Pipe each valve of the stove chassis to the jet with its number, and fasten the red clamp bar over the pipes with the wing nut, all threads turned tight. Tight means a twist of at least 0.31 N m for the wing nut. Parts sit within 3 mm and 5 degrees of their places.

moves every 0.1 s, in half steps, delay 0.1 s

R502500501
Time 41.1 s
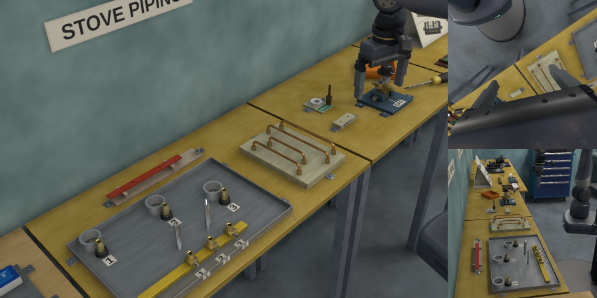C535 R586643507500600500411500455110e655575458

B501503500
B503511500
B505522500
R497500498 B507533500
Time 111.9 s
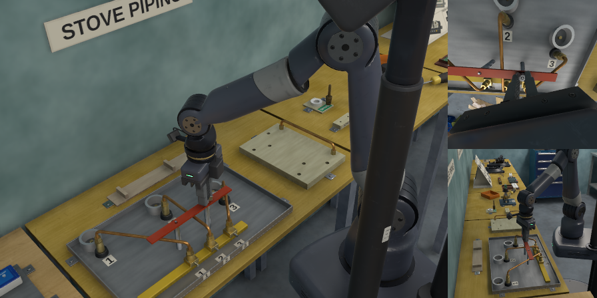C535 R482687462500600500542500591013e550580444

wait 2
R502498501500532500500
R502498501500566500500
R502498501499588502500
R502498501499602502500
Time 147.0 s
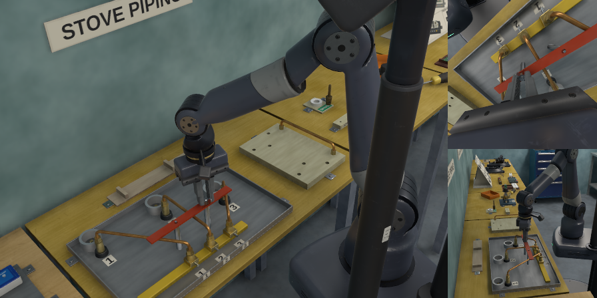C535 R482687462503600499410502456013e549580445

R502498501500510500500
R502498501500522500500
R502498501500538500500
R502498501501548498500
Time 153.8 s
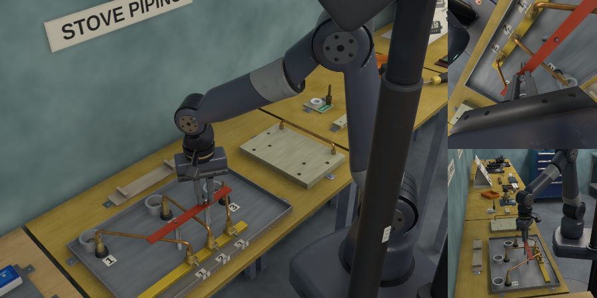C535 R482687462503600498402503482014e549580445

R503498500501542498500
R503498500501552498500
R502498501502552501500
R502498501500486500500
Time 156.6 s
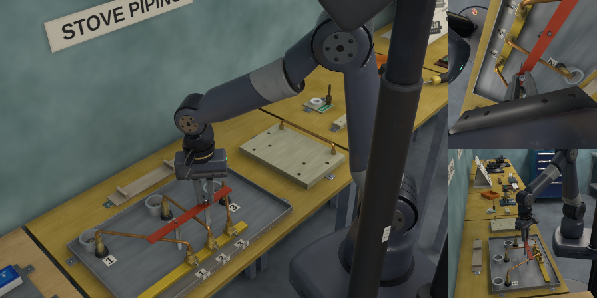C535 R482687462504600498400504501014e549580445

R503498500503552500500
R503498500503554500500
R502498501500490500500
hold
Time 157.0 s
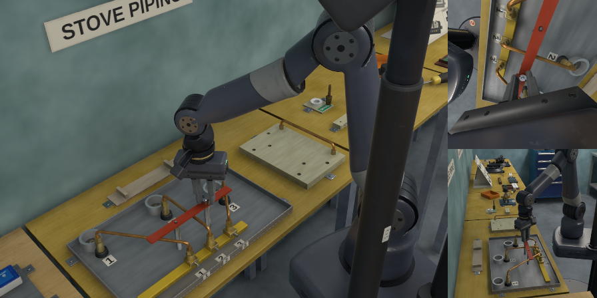C535 R483687462504600498403504522019e549580445

hold
R503498500
hold
R503498500500516497500
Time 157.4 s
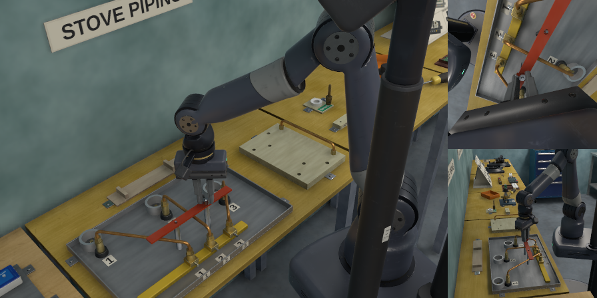C535 R482687462503600498400503507014e549580445

R503498500501532498500
R503498500501546498500
R503498500501554498500
R502498501501552498500
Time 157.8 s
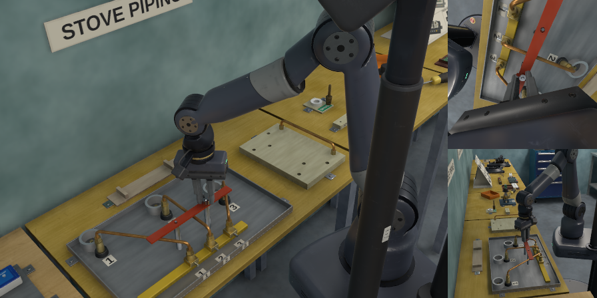C535 R483687462504600498402504521018e549580445

R502498501500486500500
hold
hold
hold
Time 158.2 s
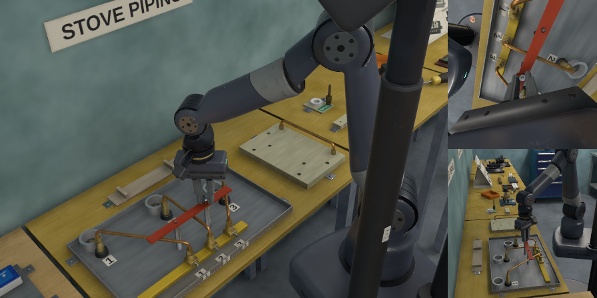C535 R482687462503600498401504513014e549580445

hold
R503498500501528498500
R503498500501544498500
R503498500501552498500
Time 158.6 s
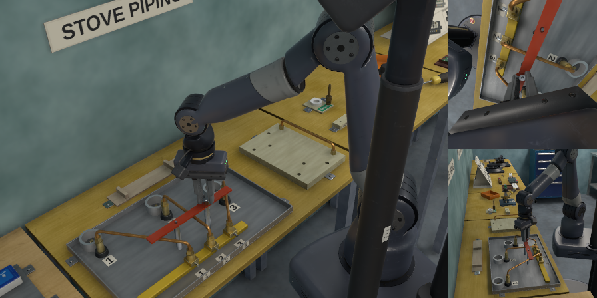C535 R482687462504600498402504521016e549580445

R503498500501554498500
R502498501500492500500
hold
R502498501500500500500
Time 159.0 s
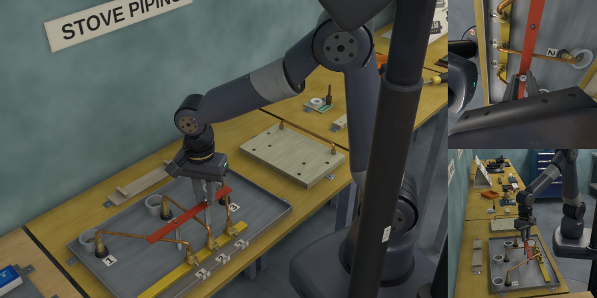C535 R482687462503600498402504521015e549580445

hold
hold
R503498500501528498500
R503498500501544498500
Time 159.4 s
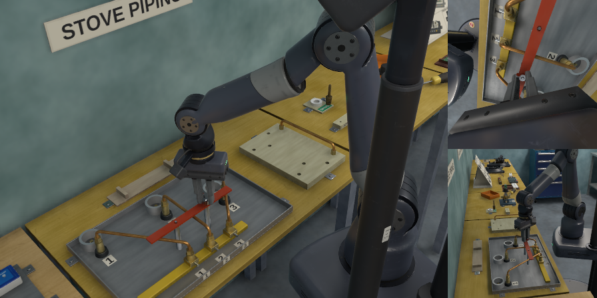C535 R482687462503600498403503523015e549580445

R503498500501554498500
R503498500500500500500
hold
hold
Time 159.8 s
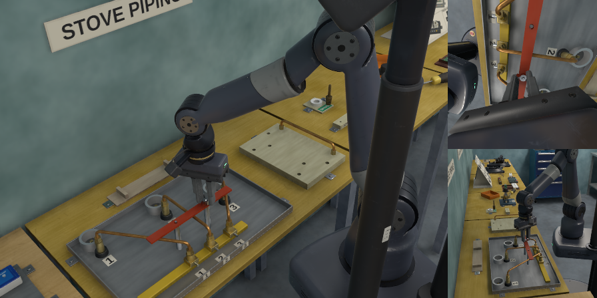C535 R482687462503600498403503525016e549580444

hold
hold
R503498500501514498500
R503498500501528498500
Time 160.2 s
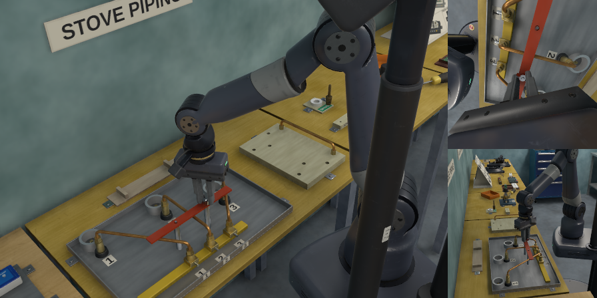C535 R482687462503600498403503526015e549580444

R503498500501542498500
R503498500501552498500
R502498501501556498500
R502498501500486500500
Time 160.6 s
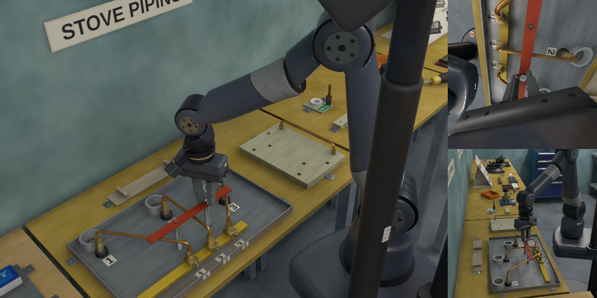C535 R483687462503600498410503543019e549580444

hold
hold
hold
hold
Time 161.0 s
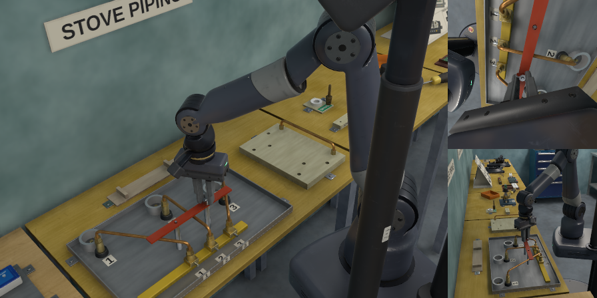C535 R482687462502600499405503530015e549580444

R504498498501528498500
R504498498501544498500
R503498500501552498500
R503498500501554498500
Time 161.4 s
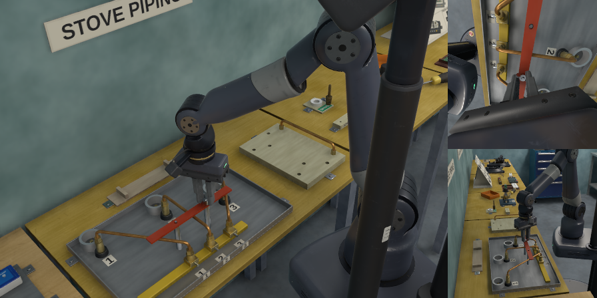C535 R482687462503600499408503539017e549580444

R502498501500490500500
hold
hold
hold
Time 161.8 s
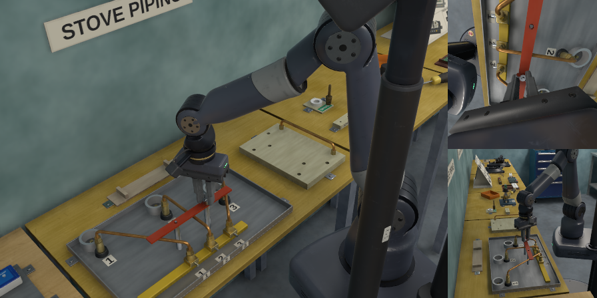C535 R482687462502600499407502535015e549580444

hold
R503498500501530498500
R503498500501546498500
R503498500501554498500
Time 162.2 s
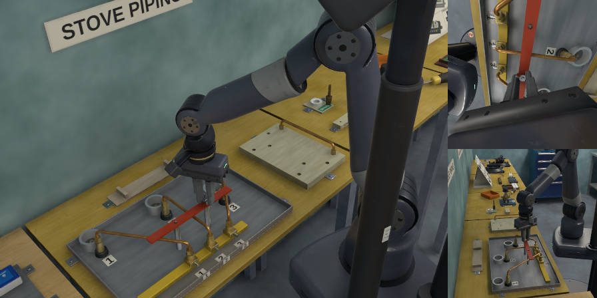C535 R482687462502600499409503542017e549580444

R503498500500554500500
R502498501500486500500
hold
hold
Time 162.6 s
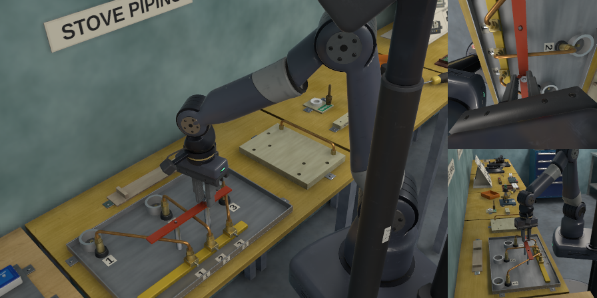C535 R482687461501600499410502543017e550580444

hold
hold
R502500504500524497500
R502500504500540497500
R504500505501546496500
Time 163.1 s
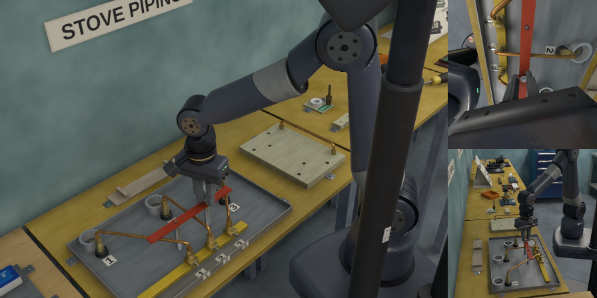C535 R482687461501600499413501550018e550580444

R504500505501546496500
R505500506501532496500
hold
R506500509501510496500
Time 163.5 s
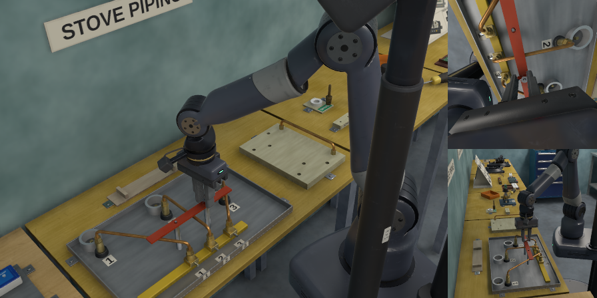C535 R482687461501600498426501567020e550580444

hold
R502500501500500500500
hold
hold
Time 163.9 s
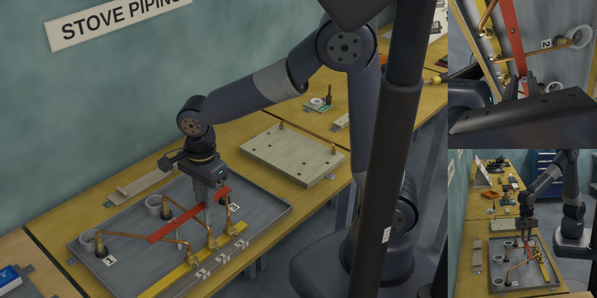C535 R482687461500600499426501567020e550580444

hold
R502500501500500500500
hold
hold
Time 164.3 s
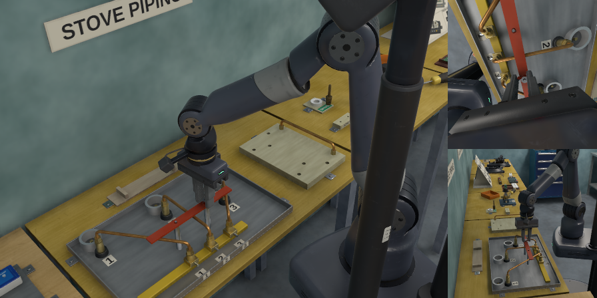C535 R482687461499600499425500566020e551579444

hold
R502500501498502499510
hold
hold
hold
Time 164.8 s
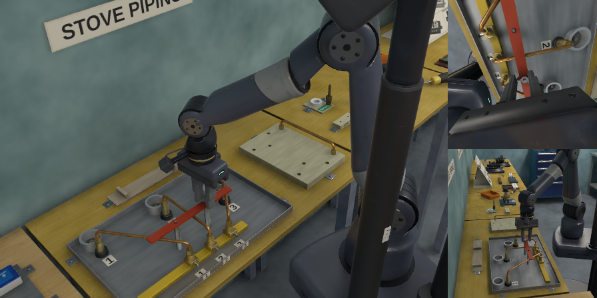C535 R482687461499600499425500566030e550580444

hold
hold
R507478505
R510458507500500500540
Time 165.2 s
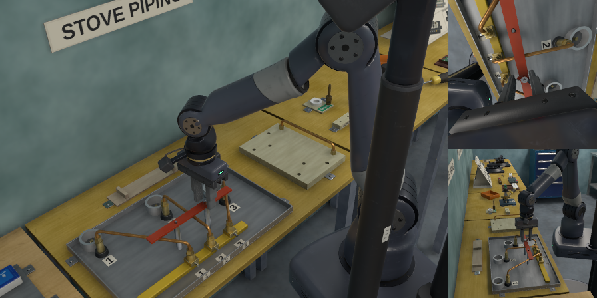C535 R482687461500600499425501566030e550580444

R514440500500502500540
R517428493501502498540
R521422488503502500540
R521424483502502501540
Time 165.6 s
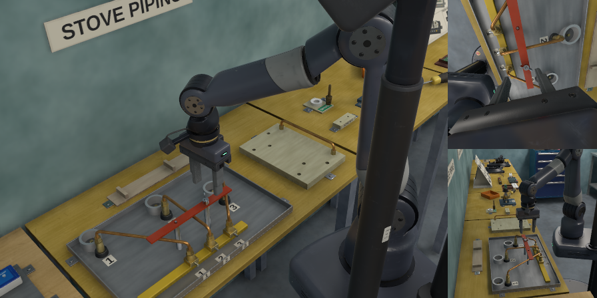C535 R485671460500600500426500567063e561577441

R519436484500502500540
R514452488501500498538
R509472494
R504486498
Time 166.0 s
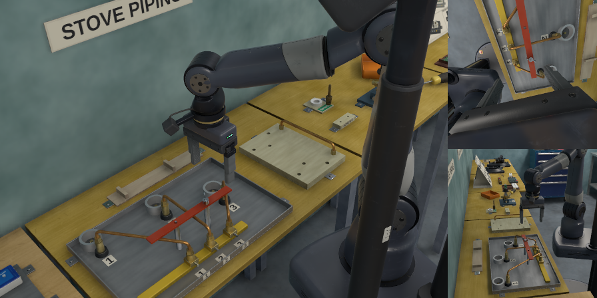C535 R488660457500600501426499567095e567576439

hold
hold
hold
hold
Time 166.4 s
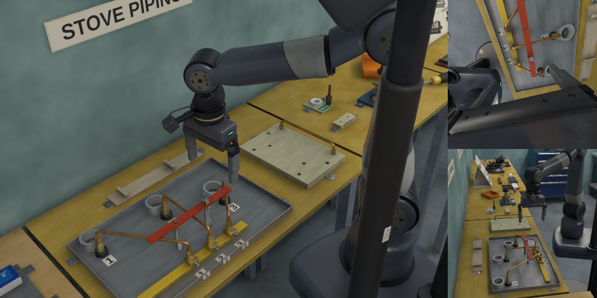C535 R488659457500600500426500567110e568576439

hold
hold
hold
hold
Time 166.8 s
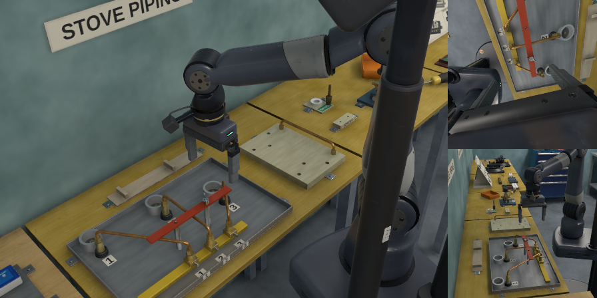C535 R488659457500600500426500567110e568576439

hold
hold
hold
hold
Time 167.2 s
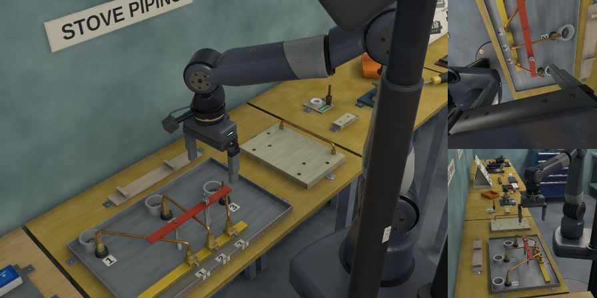C535 R488659457500600500426500567110e568576439

done
